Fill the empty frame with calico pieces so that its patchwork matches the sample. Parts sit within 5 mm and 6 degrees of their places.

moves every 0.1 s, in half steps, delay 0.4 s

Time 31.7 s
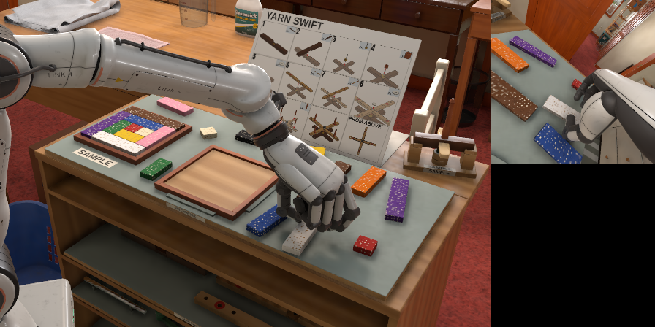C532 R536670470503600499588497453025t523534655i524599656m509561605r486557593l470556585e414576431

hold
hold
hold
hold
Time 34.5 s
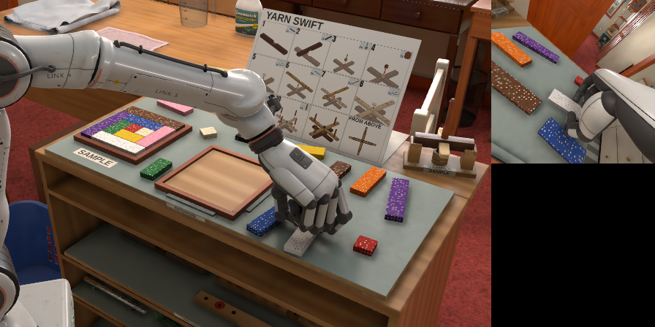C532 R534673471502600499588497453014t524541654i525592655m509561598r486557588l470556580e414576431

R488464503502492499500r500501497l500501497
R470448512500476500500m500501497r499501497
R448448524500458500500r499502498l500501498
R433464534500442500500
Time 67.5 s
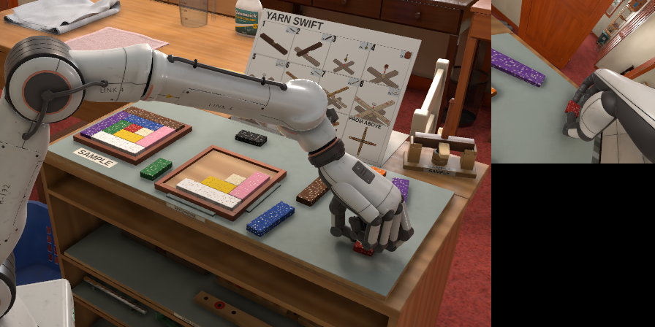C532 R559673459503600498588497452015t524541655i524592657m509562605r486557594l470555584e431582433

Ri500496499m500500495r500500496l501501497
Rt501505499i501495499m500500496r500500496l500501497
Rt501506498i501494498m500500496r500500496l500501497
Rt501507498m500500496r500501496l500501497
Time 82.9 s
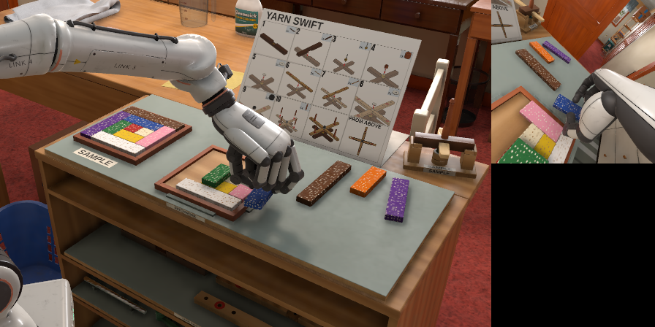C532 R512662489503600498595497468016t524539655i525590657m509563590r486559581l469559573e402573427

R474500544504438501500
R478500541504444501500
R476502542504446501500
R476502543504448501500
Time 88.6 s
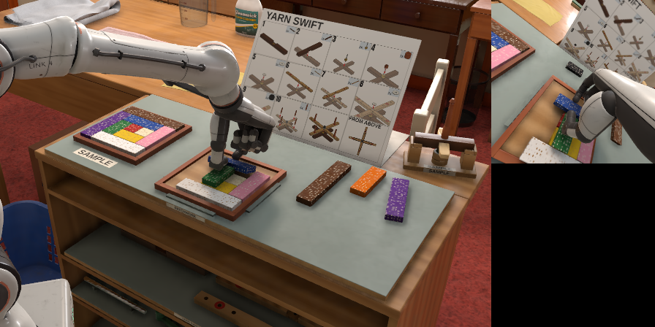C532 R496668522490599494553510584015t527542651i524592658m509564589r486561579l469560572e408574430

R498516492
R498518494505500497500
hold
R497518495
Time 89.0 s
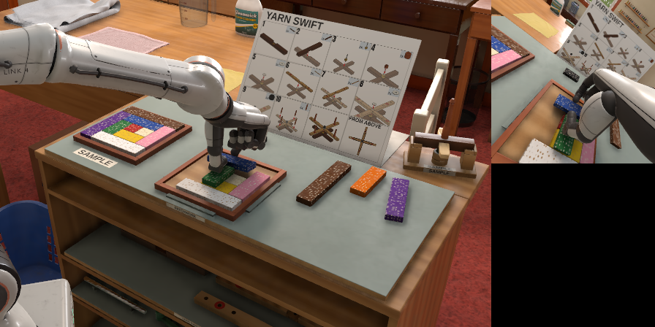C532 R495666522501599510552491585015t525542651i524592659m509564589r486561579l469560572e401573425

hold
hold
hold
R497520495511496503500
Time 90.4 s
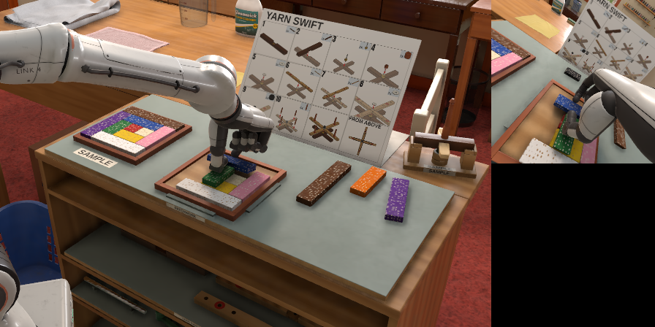C532 R495667522491599506552499586015t526542650i524592659m509564589r486561579l469560572e405574427

hold
hold
R496526493
R497520495503498497500
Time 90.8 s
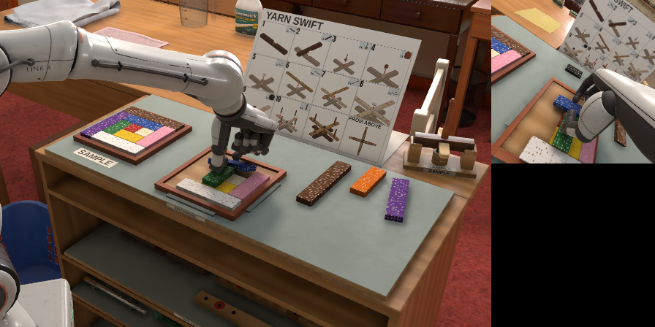C532 R496668521487599502552505585014t528543649i524593659m509564589r486561579l469560572e408574429

R494518493514498490500
R492518494525498483500
R492522492530498482500
R492524492526498483500
R496524493518500489500
R497526495
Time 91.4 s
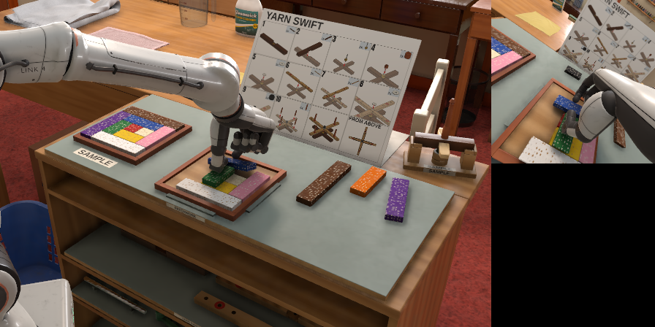C532 R495667521492599507551498586014t527543650i524593659m509564589r486561579l469560572e406574428

hold
hold
hold
hold
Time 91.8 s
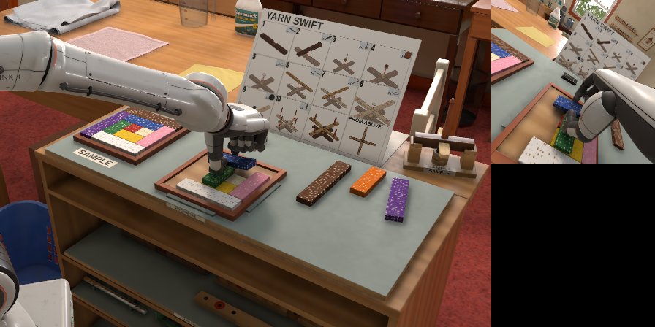C532 R495666521500598520551482584014t527543651i524593659m509564589r486561579l469560572e399573423

hold
R495512497
R498496499505498497500
R515472509503500497500
R539450521499502498500
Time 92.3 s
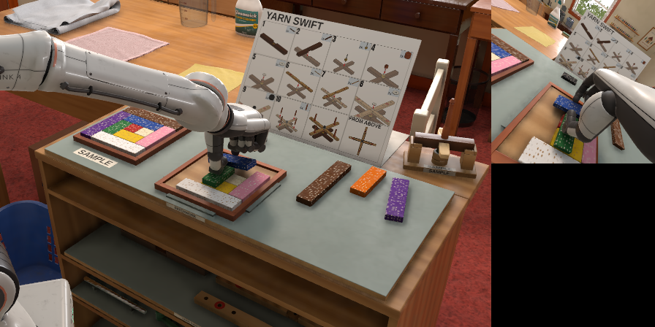C532 R495666521500598520551483584014t527544651i524593659m509564589r486561579l469560572e399573423

R565456537493504498500t501509497i502492496
R583478547489504499500
R590496553487504499500
R592502552487506497500
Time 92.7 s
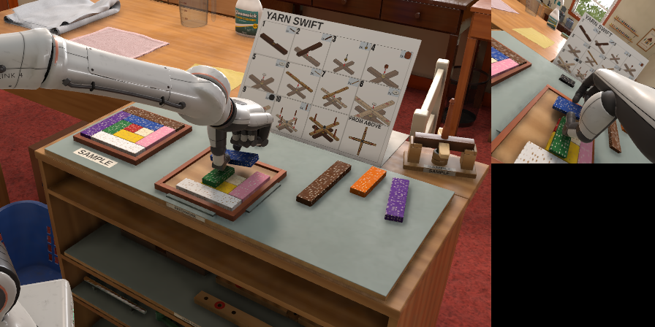C532 R498661523501598520551483584016t525540655i524590658m509564589r486561579l469560572e400573423

R588514551487506497500t501509496i501493497
R578526544491504496500
R553538529495504497500
R526540514497502497500
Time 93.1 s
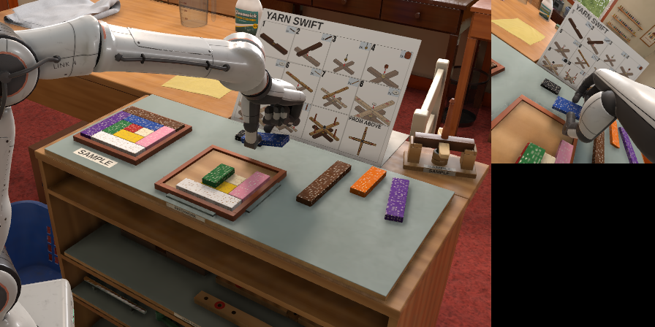C532 R517657534501599511553491584016t525540655i525590658m509564589r486561579l469560572e414576433

R507530502
R499516498
R497506497
hold
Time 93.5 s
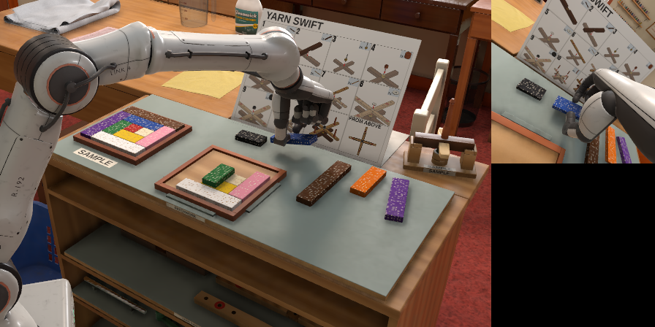C532 R531663542500600503555497583015t526541654i525591658m509564589r486561579l469560572e431585446

R497502497
Rt501509496i500493497
hold
hold
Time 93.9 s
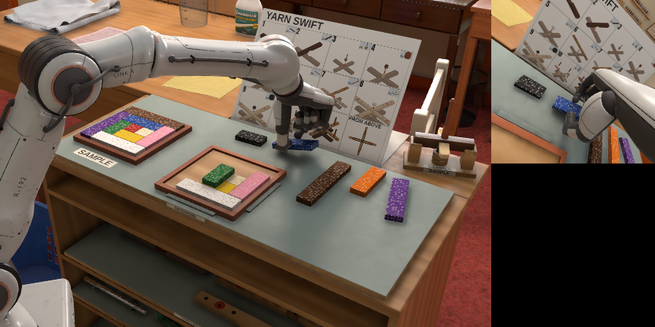C532 R532666543502600503555497583015t526541654i525591658m509564589r486561579l469560572e432586447

R498512494509500504500
R500522494517500510500
R502526493517500510500
R500522494512500507500
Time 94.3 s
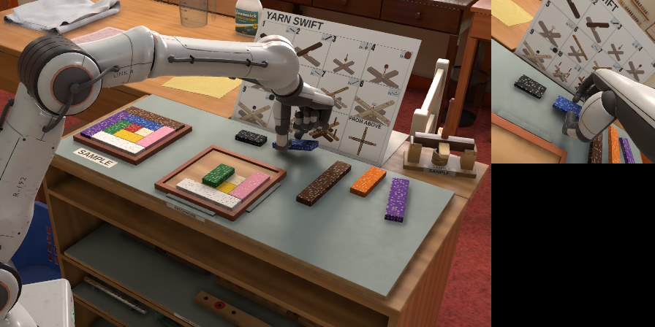C532 R532666543502600503555496583015t526541654i524591658m509564589r486561579l469560572e432586447

R497516497507500502500
R499510496
R499508496
hold
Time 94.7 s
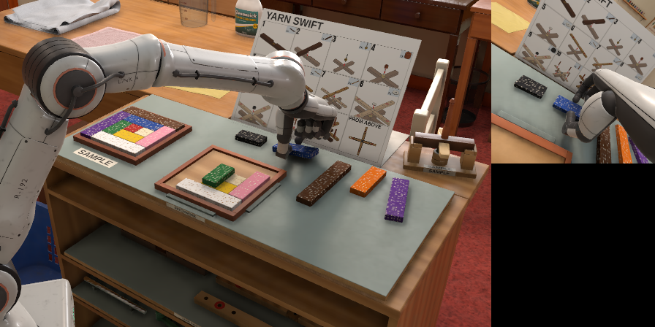C532 R532671543496599513556492583015t526542653i524591658m509564589r486561579l469560572e434586446

hold
Rt500506498i501494498
R497502497t500502499i500498499
Rt500499500i500501500
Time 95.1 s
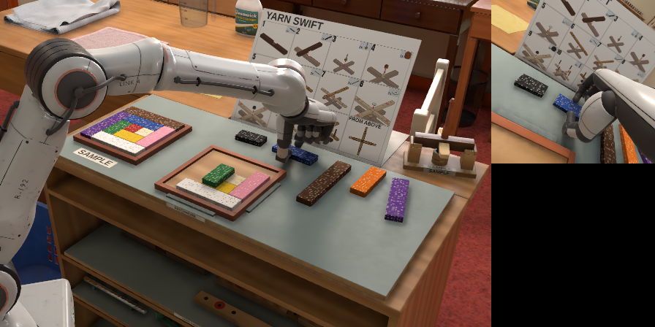C532 R532673543496599514556490583015t526541653i524591658m509564589r486561579l469560572e434586445

Rt500498500
Rt500497500i500502500
Rt500497500i500503500
Rt499494500i499508499m500499502r500499502l500499502
Rt496490506i498510501m500499508r501496505l500500504
Rt497493504m500497511r500497508l501498505
Rm500498510r500499505l502497508
Rm500500508r500500503l501497506
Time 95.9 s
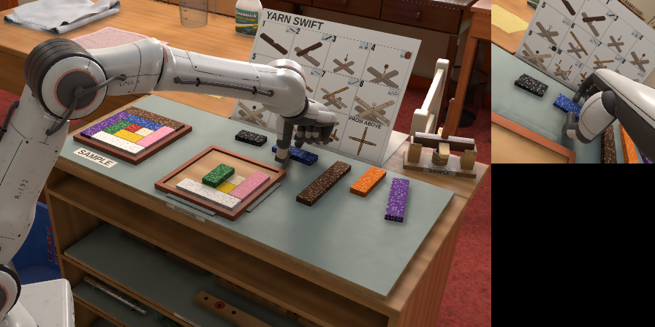C532 R532673543496599514556490583019t526539653i524594658m509564589r486561579l469560572e434586445

Ri500499500r500500503l500499503
Rm500501503l500500503
Rr500500503
R497496497r500500503
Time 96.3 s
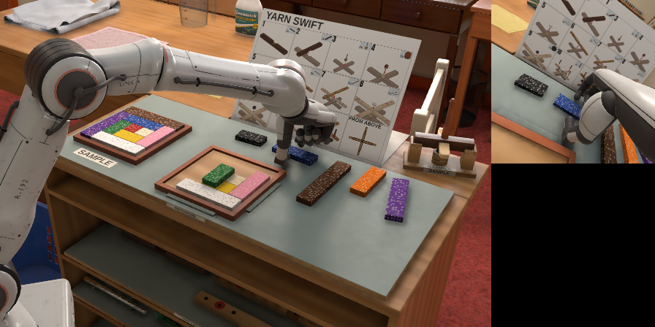C532 R532673543496599514556490583030t523530658i523603659m509561600r486557587l469557578e434586445

R497484497500502500500r500500503l501499501
R494470493500506500500r500500503
R481460482500518500500
R466458472498532499500
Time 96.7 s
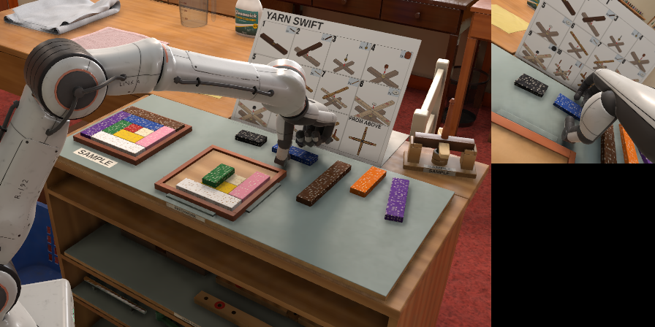C532 R532673543496599514556490583031t523531657i523602659m509562605r486557590l469556583e434586445

R458466468496540499500
R456480468494540500500
R461490471494538500500
R464494472494538500500
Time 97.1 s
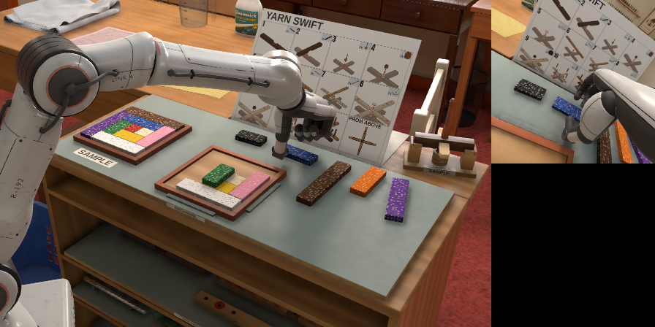C532 R530667541496599515561491578031t523531657i523602659m509562605r486557593l470555584e430584443

R464496472494538500500
R464498472494538500500
R461500469494544500500
R456500466494550500500
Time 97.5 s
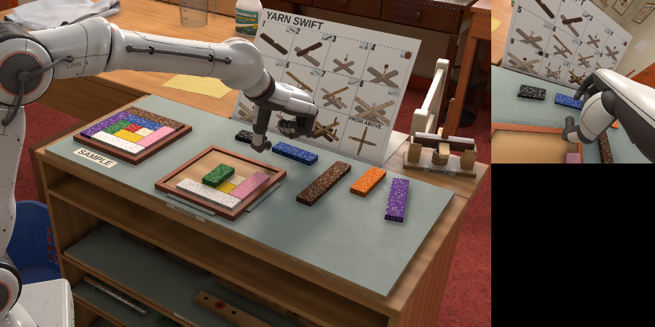C532 R522662535501599513582492557031t523530657i523602659m509562605r486557594l470555584e416577437

R453498463492556500500
R446500458492564502500
R438500454493570504500
R430500448491570506500
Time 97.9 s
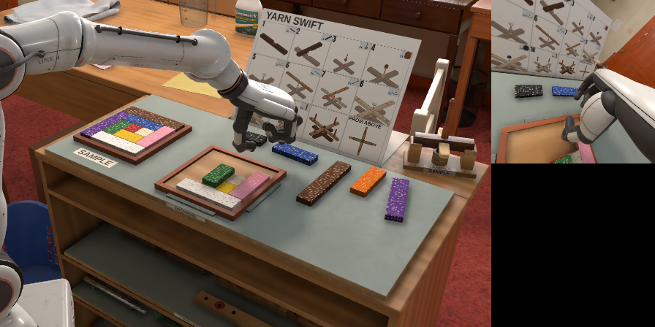C532 R514661529504599510595493530031t523531657i523602659m509562605r486557594l470555584e408575434

R428502445491566506500
R441506456493548506500
R456510468495530505500
R476512481495514505500
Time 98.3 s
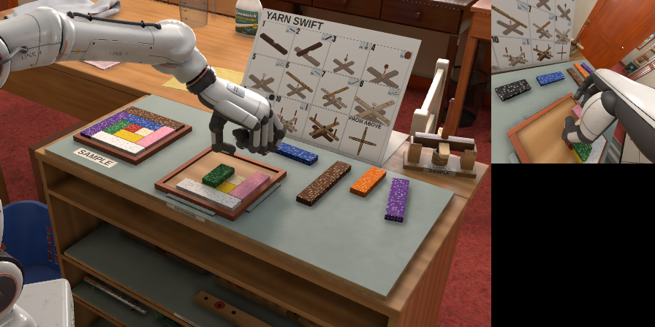C532 R503661520506600504598495483031t523530657i523602659m509562605r486557594l470555584e404574433

R490512492
R497510497
hold
hold
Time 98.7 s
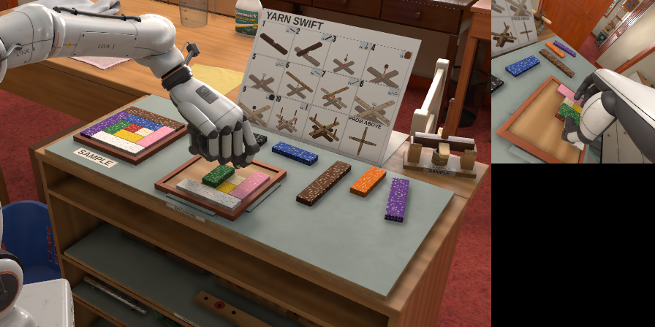C532 R491661511504600500586496448031t523530657i523602659m509562605r486557594l470555584e403574434

hold
hold
R499516498t501506497i501495497
R499528498t502511497i502489497
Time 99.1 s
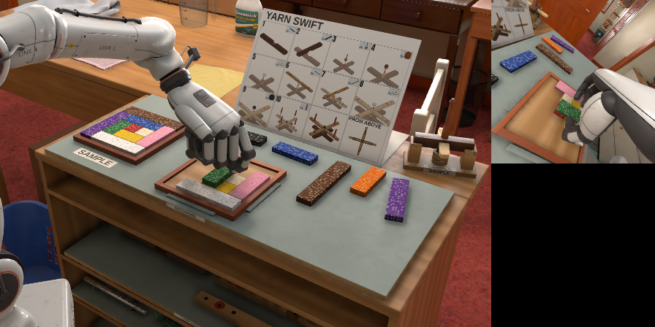C532 R490663510503600498585497447031t523530657i523602659m509562605r486557594l470555584e403574435

R499524496t501511498
R499512496i501490500
Rt500506500i500495500
Rt500497500i500499500
Rt500500498i500497498m500500498r500500498l500500498
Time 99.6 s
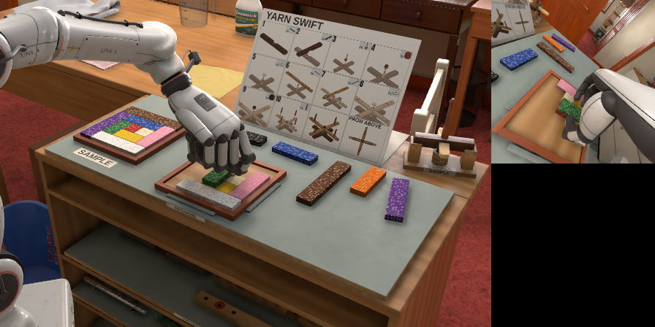C532 R490666510502600498585497447023t524536655i524597657m509562605r486557594l470555584e404575436

Rt500503497i501494497m500500495r500500496l501500496
Rt500501499i500497499r500500496
Rt501504499i501495499m500500495r500500496l501501496
Rt501505499m500500496r500500496l500501497
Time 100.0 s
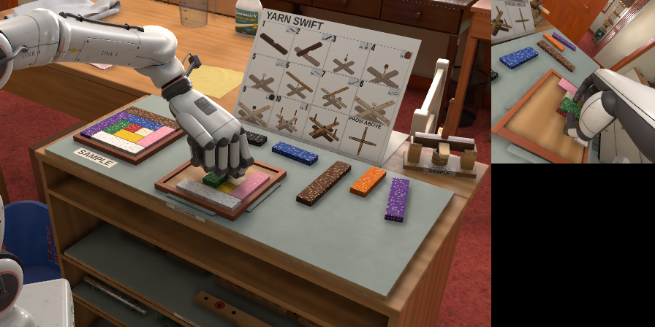C532 R490667510503600498585497447015t524541655i524592657m509562605r486557594l470555584e404575436

Rt501506499i501494499m500500496r500500496l500501497
Ri501494498m500500496r500501496l500501497
R498498499t501507498i501493498m500500496r500501497l500501497
R497488497t500508497i501493497m500500496r499501497l500501497
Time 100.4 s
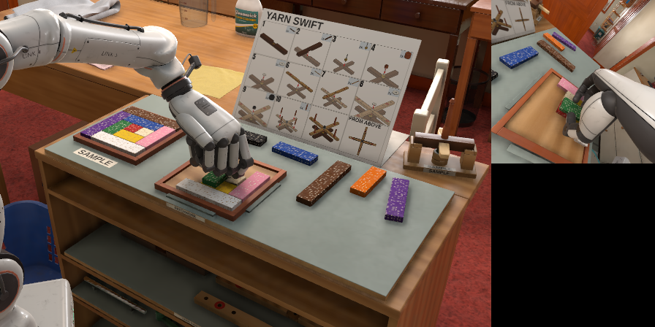C532 R490667510503600498585497447016t524539654i525590656m509562600r486557589l470556580e404575436

R492474500t500509497i501492497m500501496r499501497
R472470518500502500500l500501498
R454478531t501509497m500501498r500502498l500501498
R458500528500502500500
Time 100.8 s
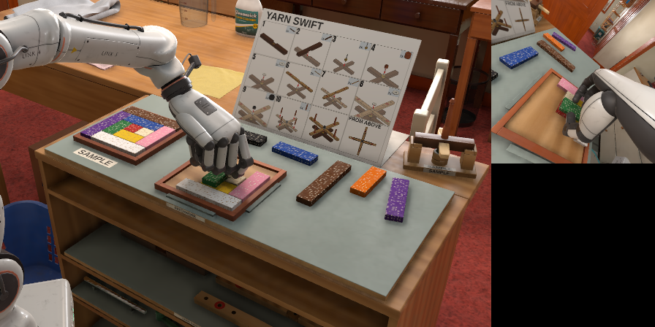C532 R490667510502600498585497447015t524540655i525590657m509562594r486558584l470557576e404575436

R473518515
R487520505i502491496m500501499r499502498l500501499
R494512500
R497506497
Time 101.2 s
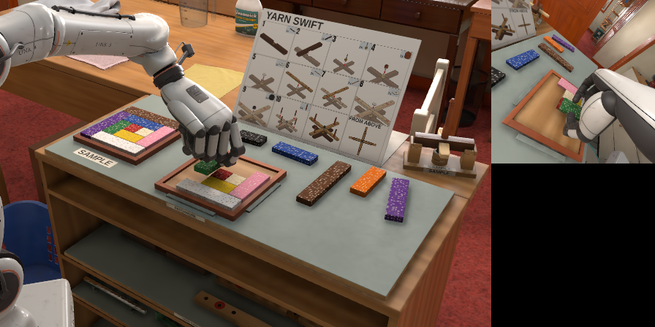C532 R484661514503600498584497446016t524540655i525590657m509563590r486559581l469558573e403575436

hold
hold
hold
hold
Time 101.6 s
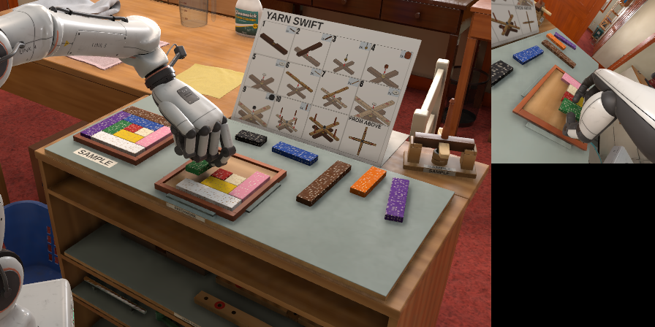C532 R481665516503600498584497445016t524540655i525590657m509564589r485561580l468560572e403575438

R501504496509502496500
R502508493516504490500
R498512494509502485500
R496514499496500485500
R496516501492500486500
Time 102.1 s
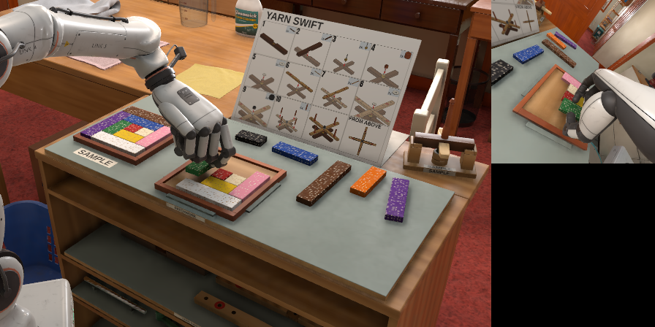C532 R481665516502600498584497445016t524540655i525590657m509564589r485561579l468560572e403575438

R497516497493500489500
R497510490496500493500
R499504488497500495500
R499502490
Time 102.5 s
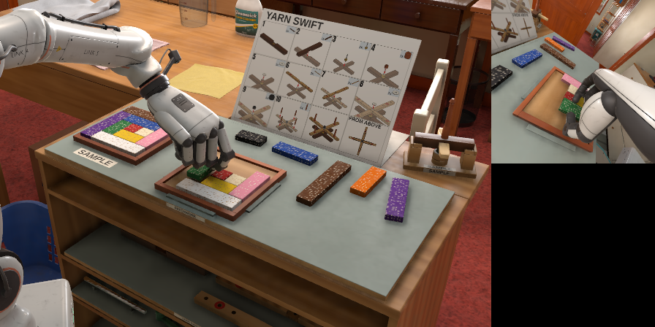C532 R482667516512599503583492444016t524540655i525590657m509564589r485561579l468560572e401574435

hold
R498502494
hold
hold
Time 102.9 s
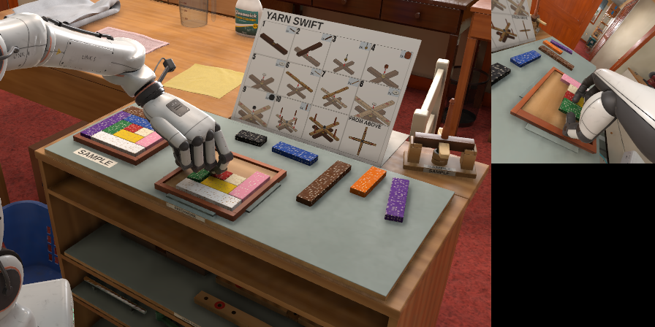C532 R482669515518598499582485445016t524540655i525590657m509564589r485561579l468560572e401575437

R499502496t500507498i500494498
R499500498t500502499i500498499
Rt500499500i500501500
R499498496t500498500i500502500
R499486496t500498500i500503500
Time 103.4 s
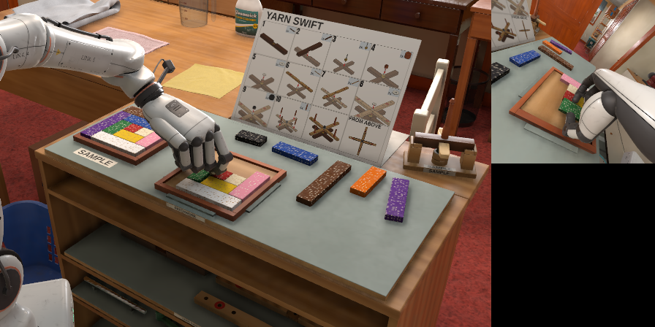C532 R482669515518598499582484445016t525539655i525589657m509564589r485561579l468560572e401575437

R504470499500496500500t500497500i500503500
R530462513501476502500t499493500i499509500m500498507r501497504l501498505
R560466530499456504500t498492504i498511502m500497510r501496506l501498504
R576476536500442506500t498495502m500497511r500499507l501497508
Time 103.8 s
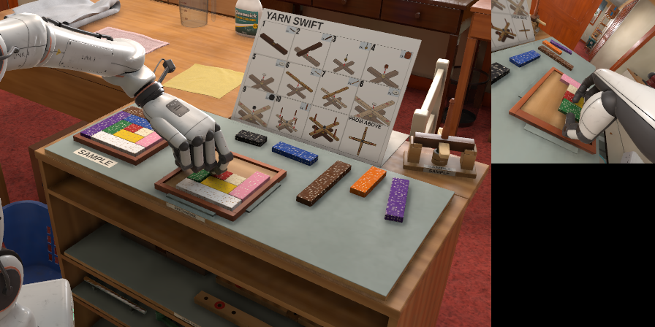C532 R482669515518598498582484445018t525538655i525590657m509564589r485561579l468560572e402575437

R578488537500432506500m500500508r500499504l500499503
R576494536499428504500m500501506r500500503l502497505
R569498536499428504500r500500503l501498504
R558498530501438502500m500500502r500500503
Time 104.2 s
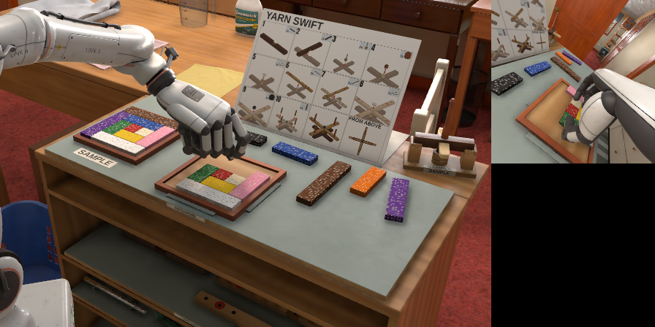C532 R491662520515599501593486465029t523531658i524601658m509562597r486558584l469558576e401574434

R550498524502448499500r500500503l500500502
R547498523502452499500m500500501r500500503l501501502
R545500521501456502500r500500503
R543502522501458502500l500501501
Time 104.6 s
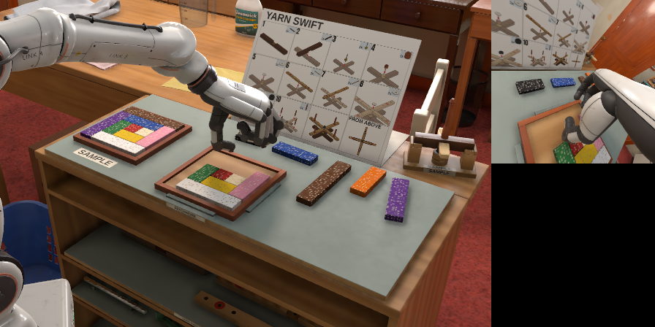C532 R506661529507600504598492517031t522530657i523603659m509562604r486558589l470554582e405574433

R545504523500458500500r500499502
R548506527500456500500r500499501
R551510528500456500500
R546520525500462500500
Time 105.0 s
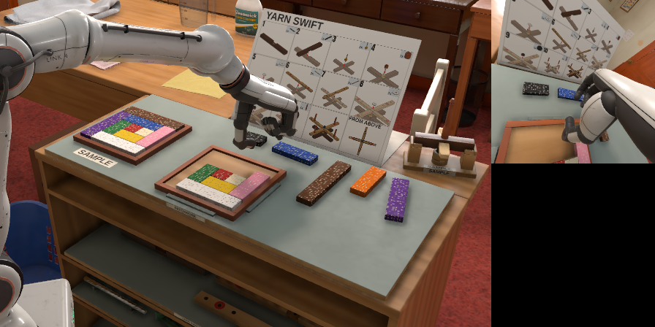C532 R516661534504600504586495550031t522530657i523603659m509562605r486558593l470555584e411576436

R539532521502470499500
R524534512502482499500
R509524504502492499500
R501512498
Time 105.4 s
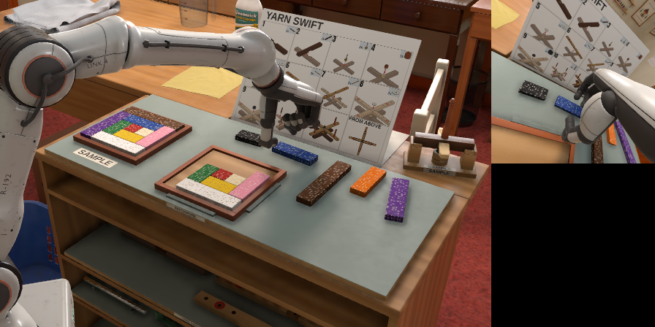C532 R527662541503600502566497575031t522530657i523603659m509562605r486557594l469556584e423581443

hold
hold
R497502497
hold
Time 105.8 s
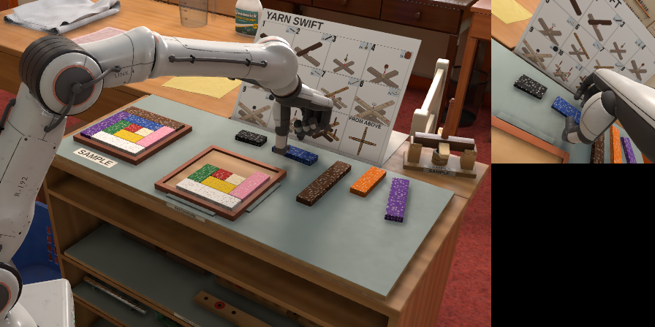C532 R532668543502600502556497583031t522530657i523603659m509562605r486557594l469556584e432586448

hold
hold
R499514496501504502500t502506497i501494498
R501526496501510502500t502512497i501489498
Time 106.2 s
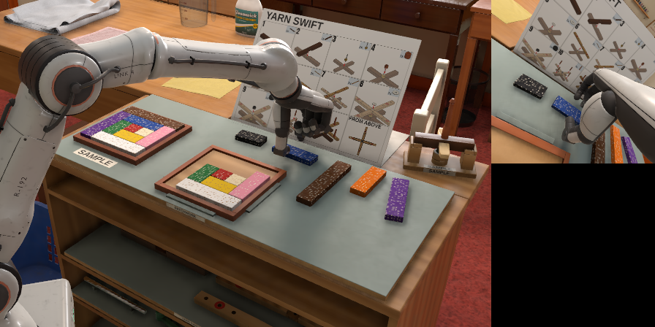C532 R532669543502600502557497582031t522530657i523603659m509562605r486557594l469556584e432586447

R499524496t502512498i502489499
R497512497i501494499
Rt500505500i501494500
Rt500497499i500498499
Rt500500498i501495498m500500497r500500498l501500498
